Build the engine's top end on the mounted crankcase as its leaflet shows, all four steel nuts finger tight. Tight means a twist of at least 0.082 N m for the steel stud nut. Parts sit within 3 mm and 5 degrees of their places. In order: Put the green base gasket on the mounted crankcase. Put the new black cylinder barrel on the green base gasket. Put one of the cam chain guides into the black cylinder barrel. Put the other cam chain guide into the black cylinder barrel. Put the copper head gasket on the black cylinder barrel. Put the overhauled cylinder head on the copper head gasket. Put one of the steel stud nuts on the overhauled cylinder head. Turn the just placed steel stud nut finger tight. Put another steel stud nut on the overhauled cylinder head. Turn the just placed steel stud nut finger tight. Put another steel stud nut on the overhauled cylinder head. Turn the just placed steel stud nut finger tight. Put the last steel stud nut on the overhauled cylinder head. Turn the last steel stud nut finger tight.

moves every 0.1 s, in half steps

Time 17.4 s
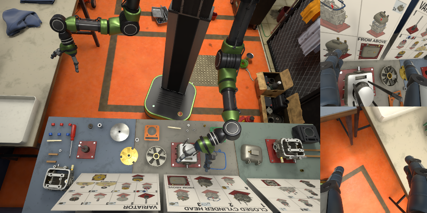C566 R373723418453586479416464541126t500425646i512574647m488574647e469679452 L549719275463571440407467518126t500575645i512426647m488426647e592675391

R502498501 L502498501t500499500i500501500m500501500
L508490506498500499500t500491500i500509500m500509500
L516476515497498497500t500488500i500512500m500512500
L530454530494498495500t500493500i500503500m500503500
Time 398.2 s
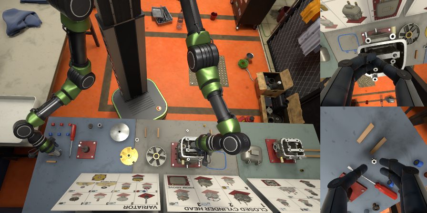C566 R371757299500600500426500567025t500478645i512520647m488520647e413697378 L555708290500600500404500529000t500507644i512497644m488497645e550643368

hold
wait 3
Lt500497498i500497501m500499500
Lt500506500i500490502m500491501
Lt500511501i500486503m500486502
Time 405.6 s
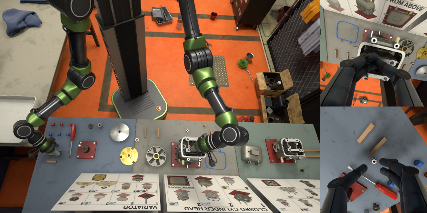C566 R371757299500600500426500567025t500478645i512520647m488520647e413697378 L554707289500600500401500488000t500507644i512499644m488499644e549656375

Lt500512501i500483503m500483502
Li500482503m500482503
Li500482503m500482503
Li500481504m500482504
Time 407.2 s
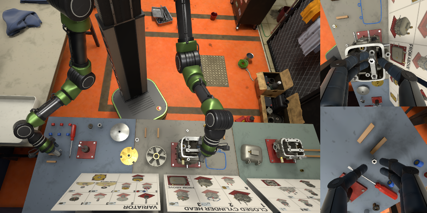C566 R371757299500600500426500567025t500478645i512520647m488520647e412697378 L556708288500600500477500403019t500518646i512482647m488482647e542674387

hold
L497498510498482499500
L493498512498464499500
L493498512500466500500
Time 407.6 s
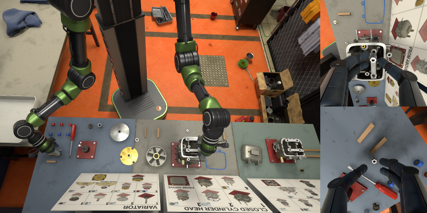C566 R371757299500600500426500567025t500478645i512520647m488520647e412697378 L555708289500600500489500401019t500518646i512482647m488482647e541675389

hold
hold
hold
hold
hold
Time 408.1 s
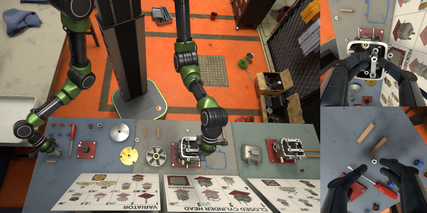C566 R371757299500600500426500567025t500478645i512520647m488520647e412697378 L555708290500600500494500400019t500518646i512482647m488482647e540676389

Lt500495500i500505500m500504500
Li500506500m500505500
Lt500495500i500506500m500505500
Li500506500m500505500
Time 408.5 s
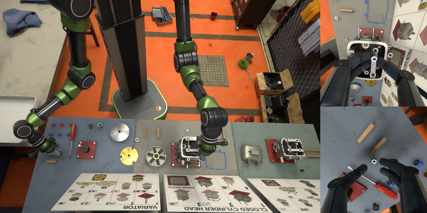C566 R371757299500600500426500567025t500478645i512520647m488520647e412697378 L555708290500600500494500400010t500514646i512487647m488486647e540676389

Lt500500499i500506500m500505500
Li500506500m500505500
Li500501499m500505500
Lm500506500
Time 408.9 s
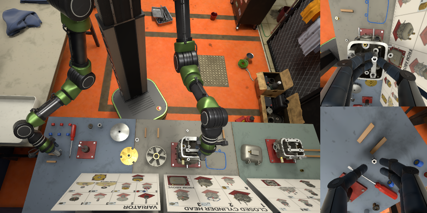C566 R371757299500600500426500567025t500478645i512520647m488520647e412697378 L555708290500600500494500400006t500515645i512490648m488493647e540676389

L500500503498504499500t500495498i500506497m500503498
L502500504500528500500t500491497i500510497m500505497
L502498507500556500500t500493498i500508498m500502498
L502498507500578500500t500496499i500507498m500499500
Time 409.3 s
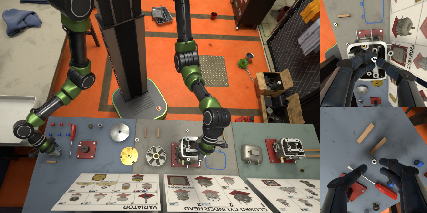C566 R371757299500600500426500567025t500478645i512520647m488520647e412697378 L555708290501600500474500403002t500513645i512491647m488497645e541675389

L502498507499580502500
L503498505499558502500t500494498i500508497m500499500
L502498504499530502500t500495498i500507497
hold
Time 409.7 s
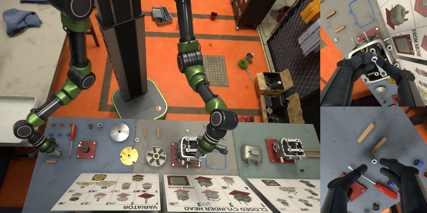C566 R371757299500600500426500567025t500478645i512520647m488520647e412697378 L556708290501600499446500416003t500514645i512490648m488496645e544673387

hold
Lt500494498i500509497m500501500
Lt500493497i500510496m500502499
Lt500488495i500514494m500505498
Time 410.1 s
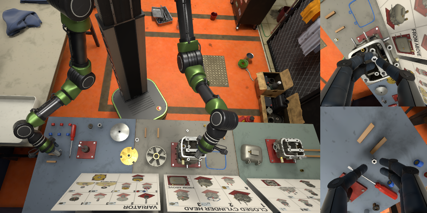C566 R371757299500600500426500567025t500478645i512520647m488520647e412697378 L555708290500600499445500416002t500513645i512490648m488496645e544673387

Lt500483492i500518492m500509496
Lt500481491i500519491m500509496
Lm500507496
Lt500488495i500516493m500505498
Lt500487493i500518491m500507496
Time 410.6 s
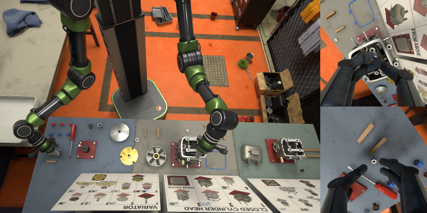C566 R371757299500600500426500567025t500478645i512520647m488520647e412697378 L555707290500600499445499416000t500507642i512492647m488501643e544673387

Lm500506497
Li500519490m500507496
Lt500487494m500507497
hold
hold
L500500503500500500500
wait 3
Lt500492496i500513494m500504498
Lt500499499i500502499m500501499
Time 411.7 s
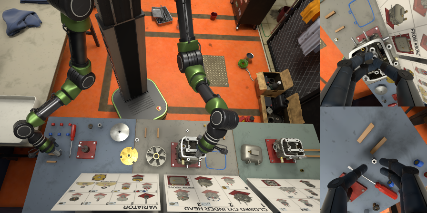C566 R371757299500600500426500567025t500478645i512520647m488520647e412697378 L555707291500600499445499416000t500507642i512491648m488501643e544673387

Lt500501500i500499500m500499500
Lt500503500i500498500m500498500
Lt500504500i500497499m500497500
Lt500508501i500492499m500490501
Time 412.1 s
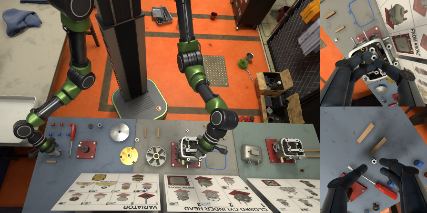C566 R371757299500600500426500567025t500478645i512520647m488520647e412697378 L555707290500600499445499416000t500510642i512487648m488499643e544673387

Lt500512503i500492499m500487503
Lt500513504i500495500m500487503
Lt500506503i500499500
Lt500499501m500495501
